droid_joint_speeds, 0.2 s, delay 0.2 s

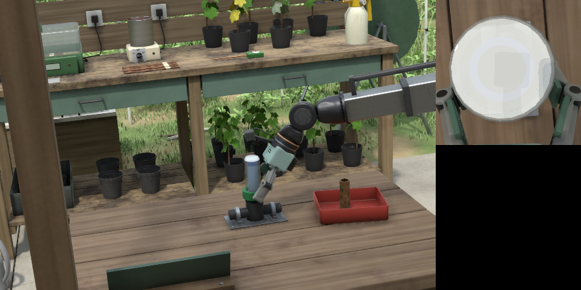R joints 5 81 121 121 12 -47 -21, 871 -29 77, 57 11 -82, 19 -98 0, 72. Torso joints 702. Base. Camera 834 1680 770, 7 -95 -31, -100 -5 -7

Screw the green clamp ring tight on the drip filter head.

[0.17, 0.05, 0.117, 0.118, 0.43, -1.24, -1.91, 0.25, 0.000, 0.000, 0.000, 0.00]
